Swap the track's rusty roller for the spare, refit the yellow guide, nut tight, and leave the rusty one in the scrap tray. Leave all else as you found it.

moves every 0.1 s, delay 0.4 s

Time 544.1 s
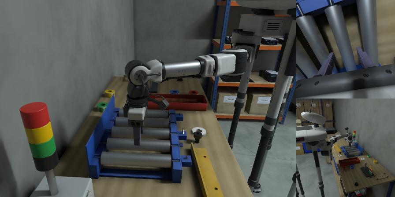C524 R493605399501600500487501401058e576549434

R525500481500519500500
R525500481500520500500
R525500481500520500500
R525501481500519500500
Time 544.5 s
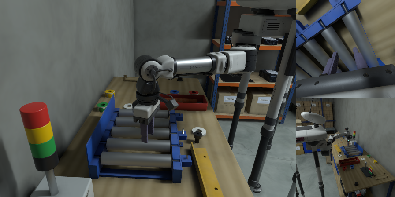C524 R501602393501600500460500408033e582546431

R525501481500519500500
R525500481501519500500
R525500481500519500500
R525500481500519500500
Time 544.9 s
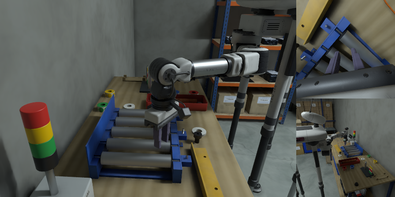C524 R512602385500600500435500424030e591546428

R525500481500520500500
R525500481500520500500
R525500481500519500500
R525501481500519499500
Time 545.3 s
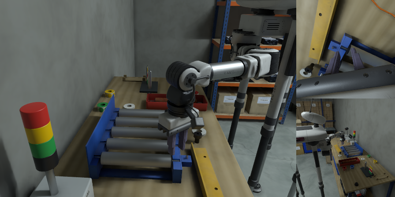C524 R523602376500600500416500446030e598547425

R522504483500519499500
R518508487500519500500
R511512491500516500500
R505513496499512500500
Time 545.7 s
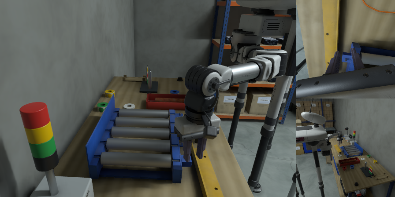C524 R532602369500600500405500469030e604547424

R501509499499507500500
hold
hold
hold
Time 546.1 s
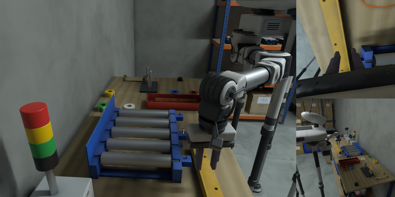C524 R540605363501600500400501495030e607549424

R500514501
R500529501
R500534500
R500529500500500500482
R500519501
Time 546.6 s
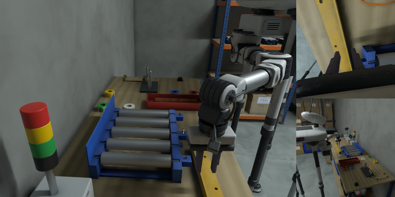C524 R540607363501600499400501501030e608550423

R500510500
R500503500
hold
hold
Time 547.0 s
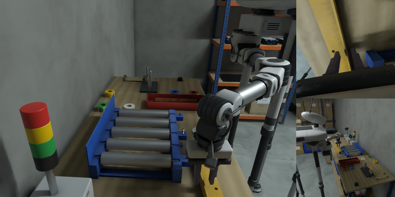C524 R540619363501600499400501501030e608556423

R500500500500500500488
hold
hold
hold
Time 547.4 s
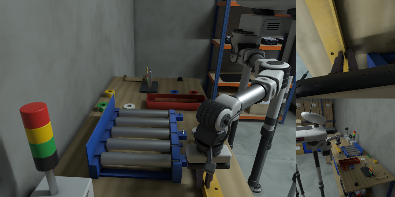C524 R540622363501600499400501501012e608558423

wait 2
R500494500
R500486500
R500472499
R500459501
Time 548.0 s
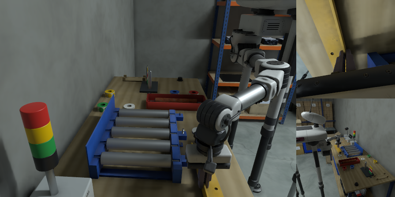C524 R540622363501600499400501501005e609558423

R499451506
R497452513500501500500
R493468529
R490486545500501500500
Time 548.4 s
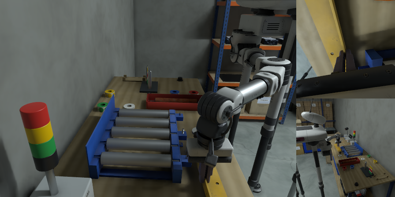C524 R540614363501600499400501501005e609555423

R488497553501502500500
R488498554501502500500
R487499554501502500500e510499500
R487499554e506500500
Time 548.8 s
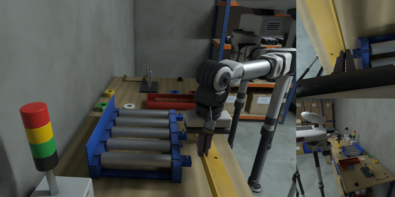C524 R538599372500600499400500502005e612545423

R487500555501502499500
R488500552
R491504540
R494507526500501500500
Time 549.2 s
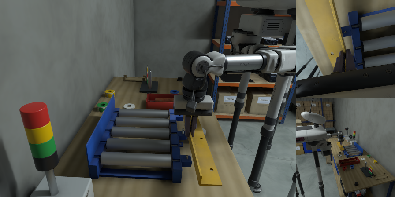C524 R533598395500600499400500505005e619543423

R497506513
hold
hold
hold
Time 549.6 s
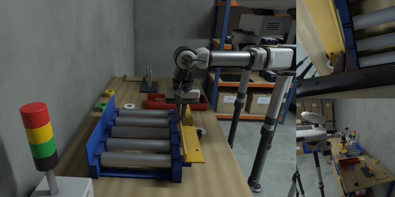C524 R529600414501600499400501506005e619543424

R492500500
R486501501
R487501502
R492501501
R497501500
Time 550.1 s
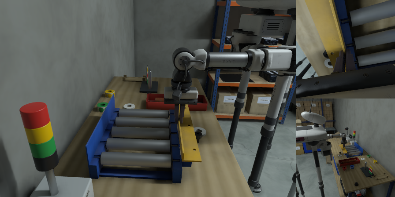C524 R529601417501600499400501507005e619543423

R499502500
R500504500
R501506500
R501508500
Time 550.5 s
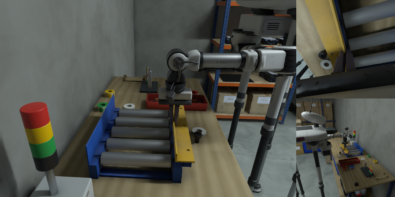C524 R524602417501600499400501507005e614544423

R500510500
R500509500
R500507500
hold
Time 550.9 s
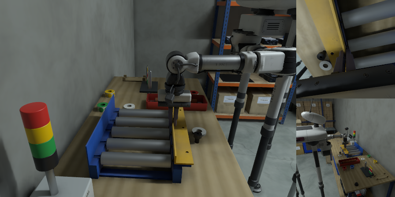C524 R523604417501600499400501507005e614545423

R500500501
hold
hold
R501500500500500500521
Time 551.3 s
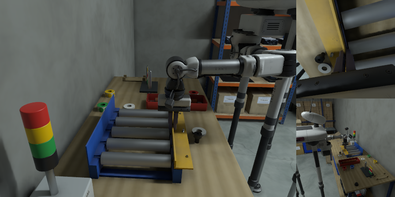C524 R523608417501600499400501507005e614547423

hold
hold
R500500500
hold
hold
